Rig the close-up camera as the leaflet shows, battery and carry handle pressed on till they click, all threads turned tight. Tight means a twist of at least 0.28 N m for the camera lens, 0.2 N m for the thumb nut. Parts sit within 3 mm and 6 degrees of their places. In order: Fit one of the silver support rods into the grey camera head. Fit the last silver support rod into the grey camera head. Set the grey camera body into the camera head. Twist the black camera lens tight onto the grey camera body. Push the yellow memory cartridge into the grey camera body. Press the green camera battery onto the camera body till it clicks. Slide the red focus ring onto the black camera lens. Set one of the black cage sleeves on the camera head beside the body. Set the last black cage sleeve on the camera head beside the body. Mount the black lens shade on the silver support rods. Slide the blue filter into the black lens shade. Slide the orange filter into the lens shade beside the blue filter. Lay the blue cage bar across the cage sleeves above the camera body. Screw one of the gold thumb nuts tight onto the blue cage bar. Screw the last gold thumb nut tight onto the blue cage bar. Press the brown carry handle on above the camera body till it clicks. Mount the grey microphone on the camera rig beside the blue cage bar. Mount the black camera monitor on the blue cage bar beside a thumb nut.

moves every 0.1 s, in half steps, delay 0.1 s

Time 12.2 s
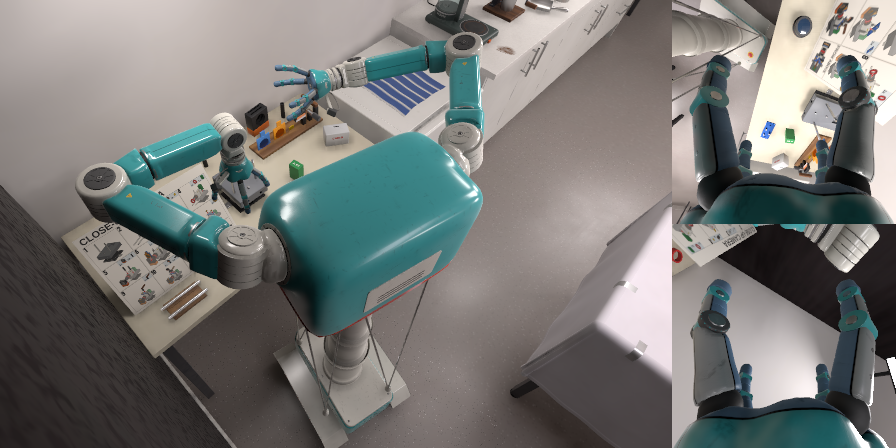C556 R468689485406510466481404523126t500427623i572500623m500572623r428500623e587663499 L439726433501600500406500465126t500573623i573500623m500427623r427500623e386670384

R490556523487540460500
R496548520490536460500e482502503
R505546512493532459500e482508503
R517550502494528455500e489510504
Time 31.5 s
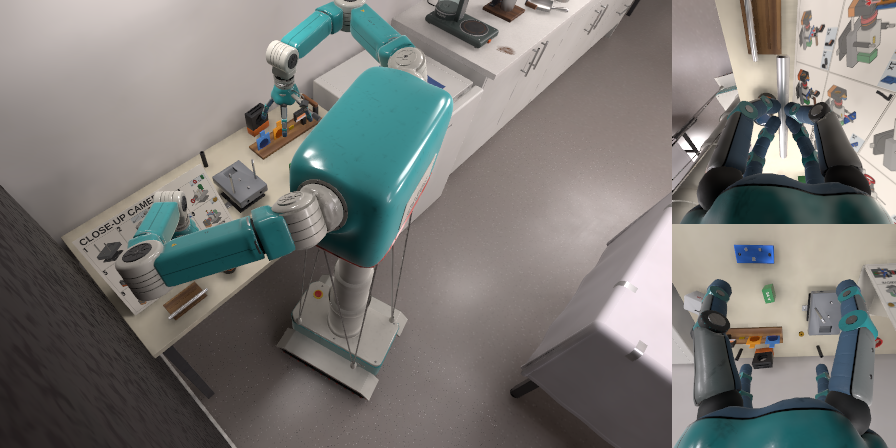C556 R466726506500600500400500504126t500427623i572500623m500572623r428500623e513668561 L398771415500600500400500499011t500510623i514500624m500486623r488500623e409687350

L507490506t500476482i465500471m500535471r533500472
hold
L502498499
hold
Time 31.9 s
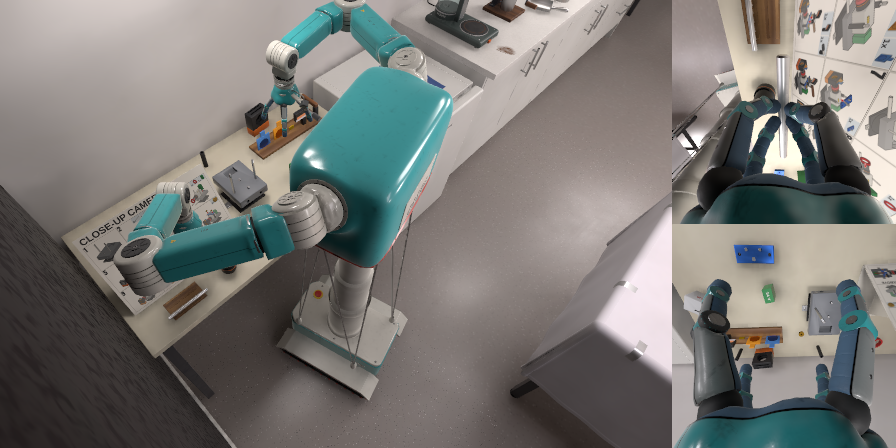C556 R466726506500600500400500504126t500427623i572500623m500572623r428500623e513668561 L399768418500600500400500499011t500510623i514500624m500486624r488500623e408686352

hold
L502498499
L502500499
hold
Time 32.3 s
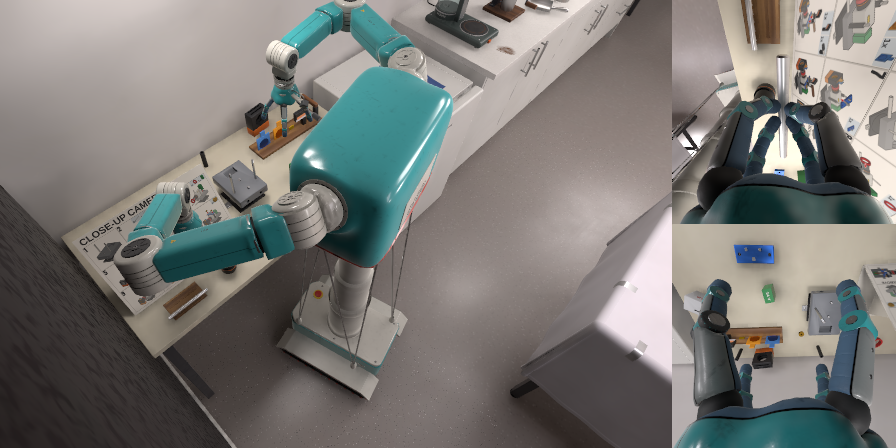C556 R466726506500600500400500504126t500427623i572500623m500572623r428500623e513668561 L399768418500600500400500499011t500510623i514500624m500486624r488500623e408686352

hold
L502496499
hold
B498500496
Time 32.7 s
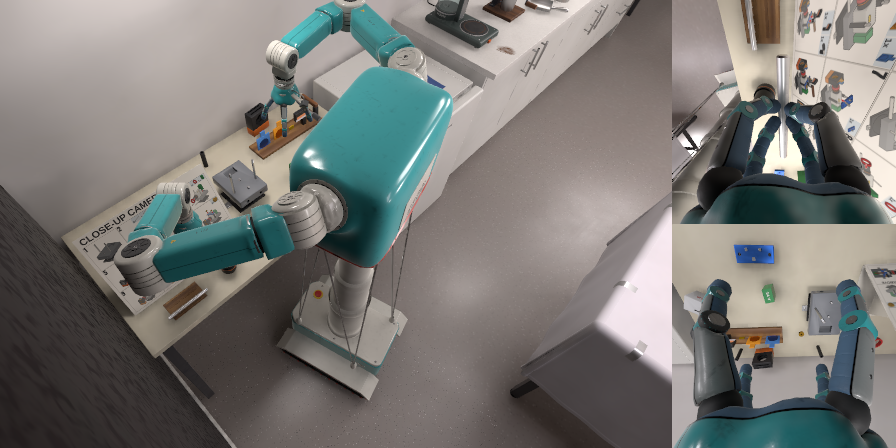C556 R466726506500600500400500504126t500427623i572500623m500572623r428500623e513668561 L400768418500600500400500499011t500510623i514500624m500486624r488500623e408686352

B492500483
B483500463
R510496498 L506494500 B476500447
L508494499 B472499438
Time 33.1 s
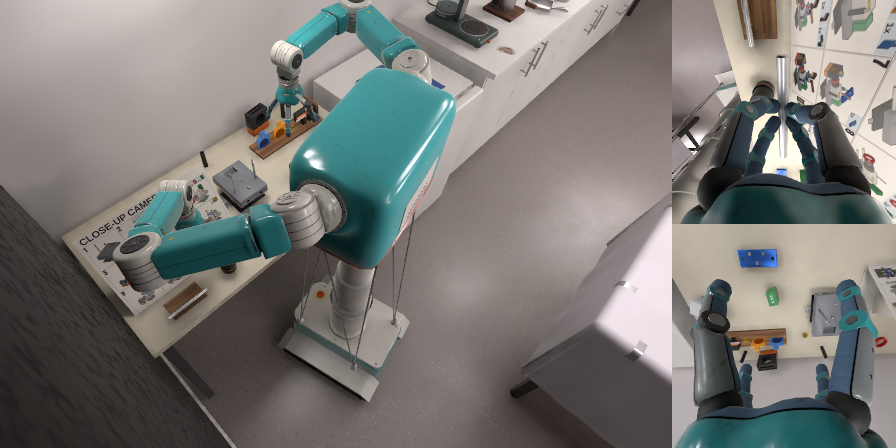C556 R472726506501600500400501508126t500427623i572500623m500572623r428500623e522668559 L401768421501600500400501504011t500510623i514500624m500486624r488500623e408686354

B472497431
R498498501 B474496431
L497500504 B479496435
B487494449
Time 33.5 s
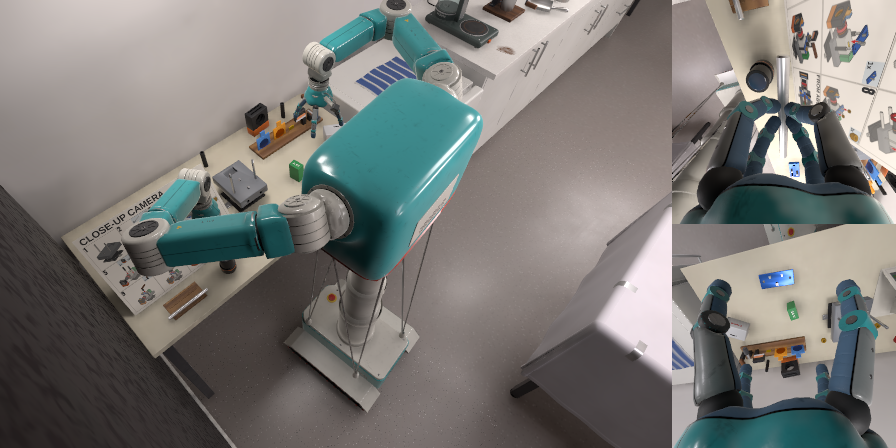C556 R493726505500600500402500522126t500427623i572500623m500572623r428500623e549668551 L412768431500600500401500517011t500510623i514500624m500486624r488500623e408686364

L500498500
R495500503
R493500500 L496500498
L500496493
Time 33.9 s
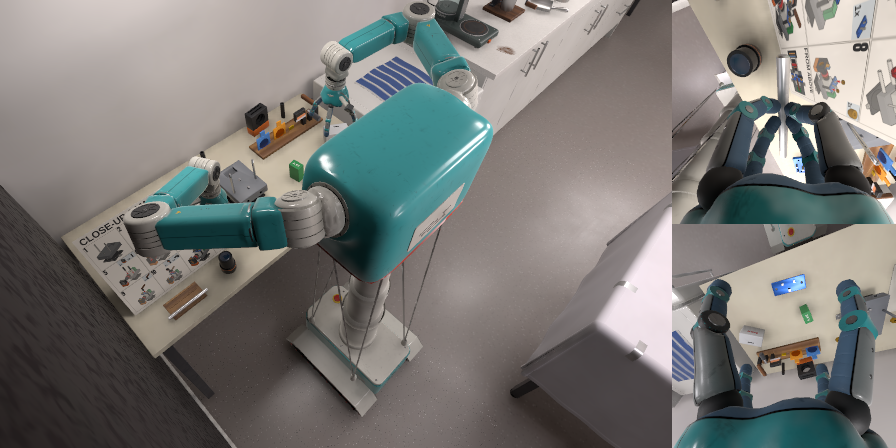C556 R503726507500600500405500530126t500427623i572500623m500572623r428500623e563668547 L415768440500600500403500526011t500510623i514500624m500486624r488500623e405686373

hold
hold
hold
hold
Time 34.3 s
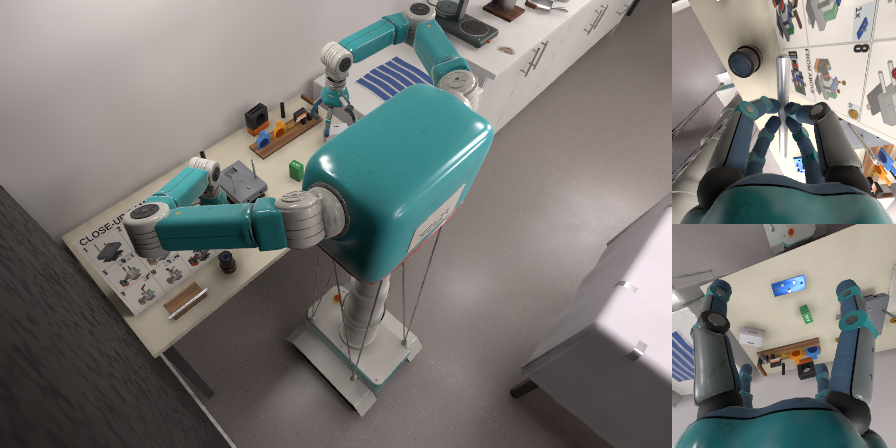C556 R503726506500600500405500531126t500427623i572500623m500572623r428500623e563668546 L415768439500600500403500526011t500510623i514500624m500486624r488500623e405686373

hold
hold
L524510505500482500500 B500500500
L541526515500462500500
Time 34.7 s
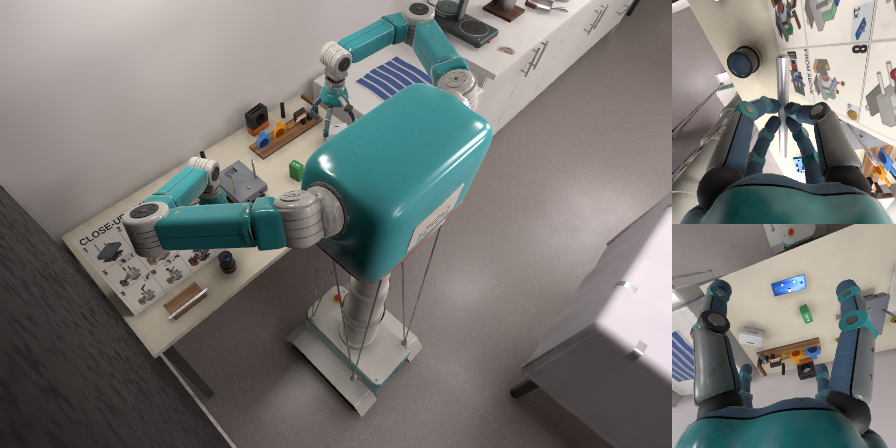C556 R503726506500600500405500531126t500427623i572500623m500572623r428500623e563668546 L415768439500600500403500526011t500510623i514500624m500486624r488500623e405686373

L550534518500448500500
L549532517501440502500
L547530513501436502500
L544526513500434500500
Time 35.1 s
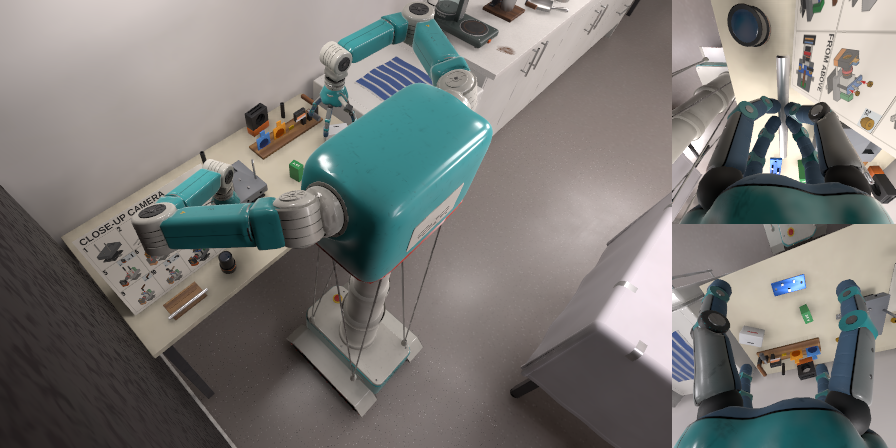C556 R503726506500600500405500531126t500427623i572500623m500572623r428500623e563668546 L424775443500600500400500491011t500510623i514500624m500486624r488500623e407693378

L541526515500434500500
L539524516500434500500
L538524515500436500500
L538524515501436502500
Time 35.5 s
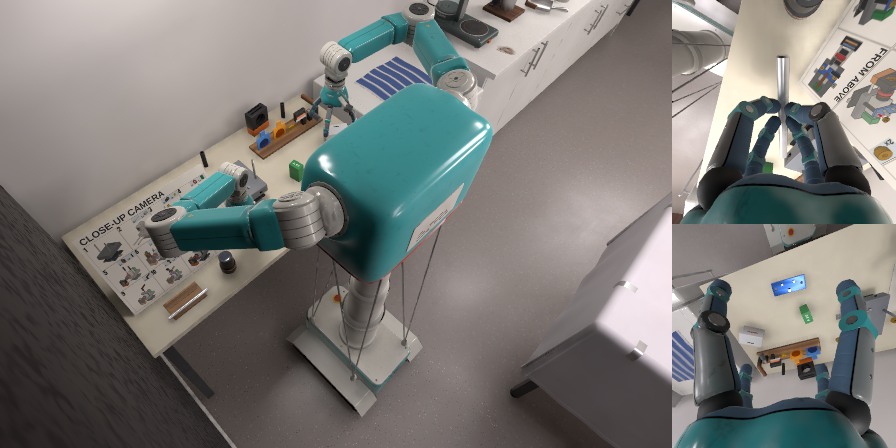C556 R503726506500600500405500531126t500427623i572500623m500572623r428500623e563668546 L433781446501600500416501446011t500510623i514500624m500486624r488500623e411702382

L539526516501434502500
L540528518500434500500
L540528521500436500500
L539530524501436502500e530540525
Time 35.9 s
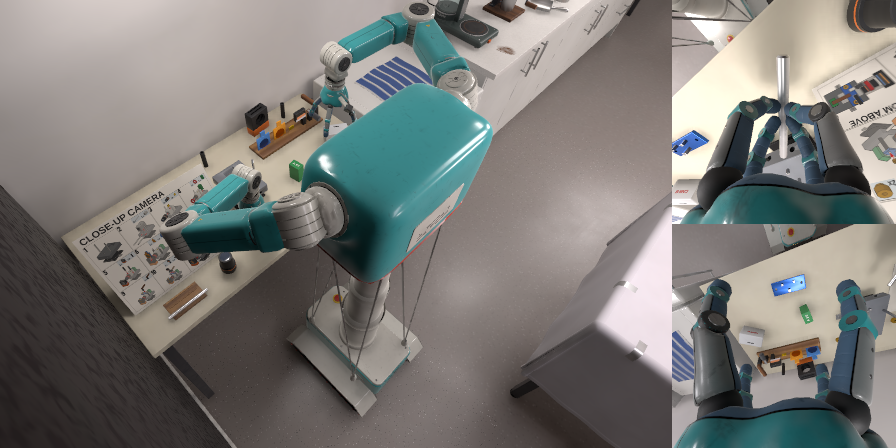C556 R503726506500600500405500531126t500427623i572500623m500572623r428500623e563668546 L441787450501600500451501413011t500510623i514500624m500486624r488500623e416711385

L537532530501440502500
L530532538500446500500
L508520539502464499500
L487506534500482500500
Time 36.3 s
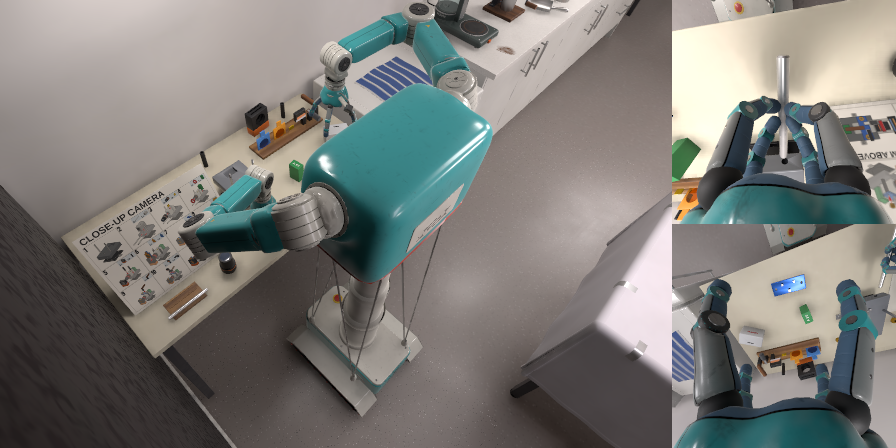C556 R503726506500600500405500531126t500427623i572500623m500572623r428500623e563669546 L448795456501600500492500400011t500510623i514500624m500486624r488500623e423720392

L484498519
L495498506501498502500
hold
hold
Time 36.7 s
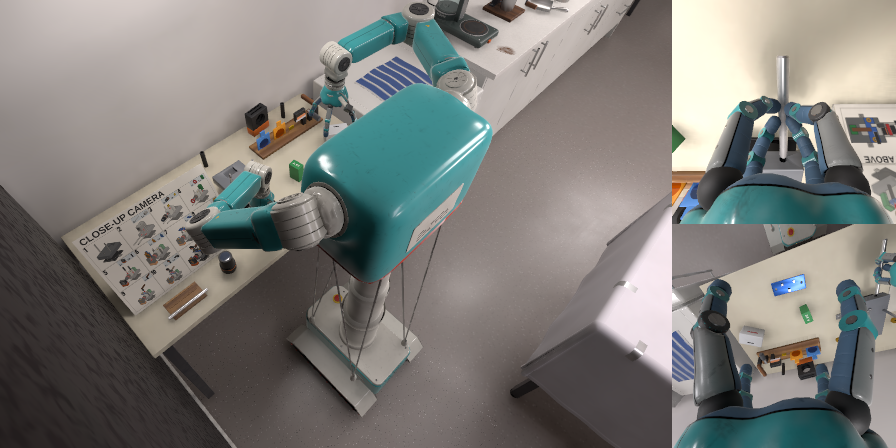C556 R503726506500600500405500531126t500427623i572500623m500572623r428500623e563669546 L446796461500600500501500400011t500510623i514500624m500486624r488500623e425721395

L495496504500502497500
L490496510
L487496512
L490498510
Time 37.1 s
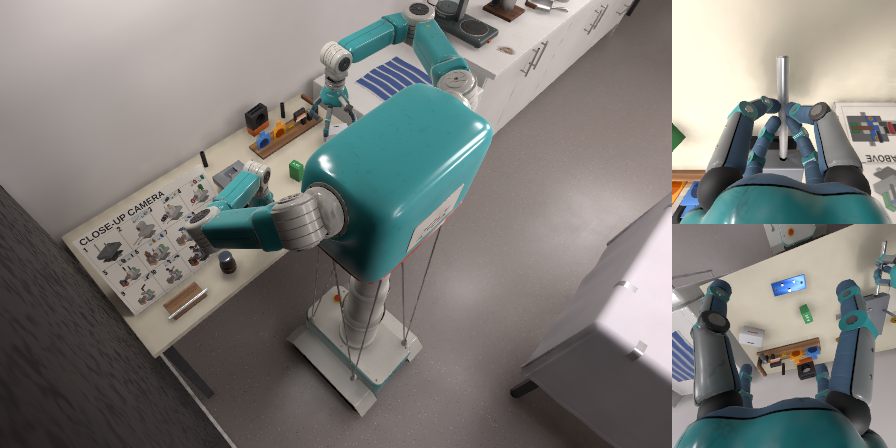C556 R503726506500600500405500531126t500427623i572500623m500572623r428500623e563669546 L445796462501600500500500400011t500510623i514500624m500486624r488500623e425720396

L495498506
hold
hold
L495496506
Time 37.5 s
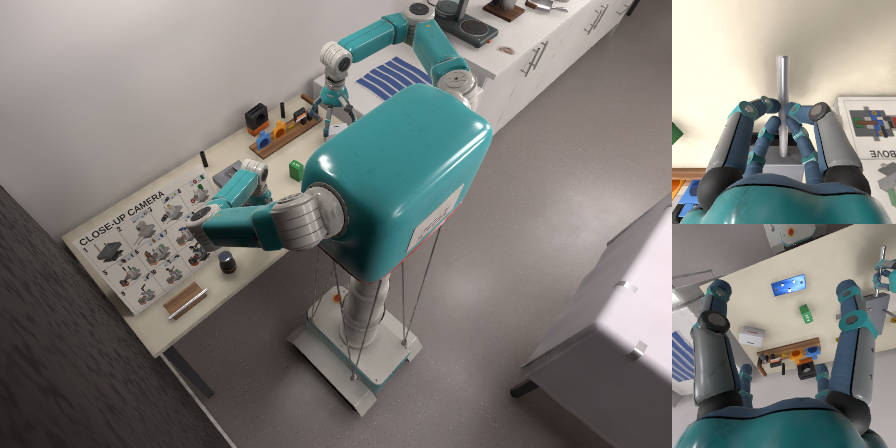C556 R503726506500600500405500531126t500427623i572500623m500572623r428500623e563669546 L443796464501600501500501400011t500510623i514500624m500486624r488500623e426720397

L487496512
L481498518
L481498518
L485496516
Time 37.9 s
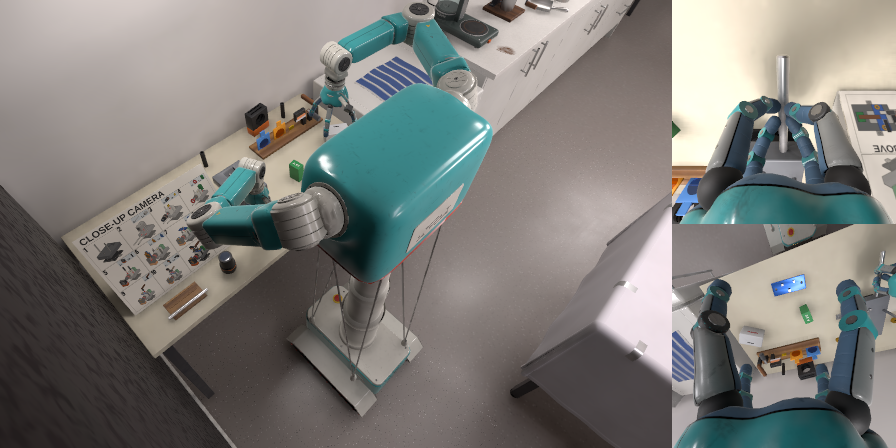C556 R503726506500600500405500531126t500427623i572500623m500572623r428500623e563669546 L441796466502600501500501400011t500510623i514500624m500486624r488500623e426719399

L487496512
L490498510
L493498510
L496496505
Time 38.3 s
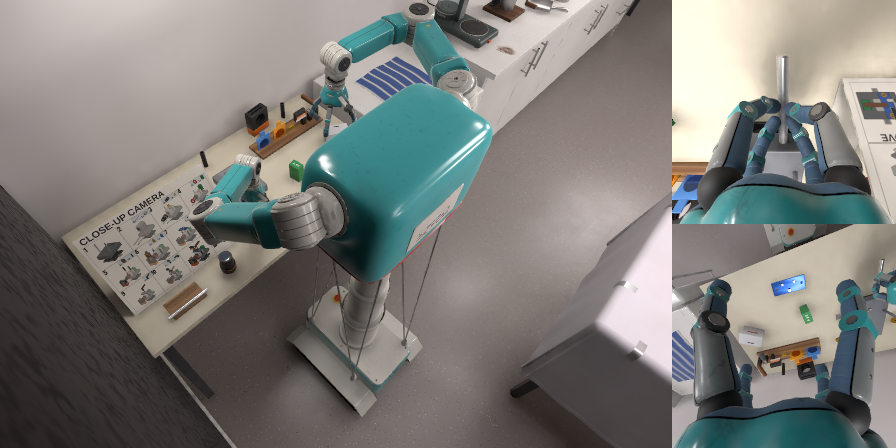C556 R503726506500600500405500531126t500427623i572500623m500572623r428500623e563669546 L438796470502600500500500400011t500510623i514500624m500486624r488500623e427719402

L497496502
hold
hold
Lt500489492i478500485m500522485r520500486
Lt500509498i507500500m500493500r493500500
